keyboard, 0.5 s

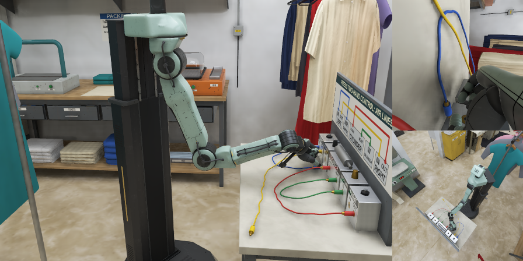R 519 679 1443, 78 62 0, 0 0 100, 13, tips 22 34 129, 23 79 130, 8 53 89, -13 48 79. Base. Camera 707, -1 34 94, 100 2 0

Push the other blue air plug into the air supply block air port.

> a2 f21 s2 q1 x7 thumb 0 5 -1 index 0 -4 0
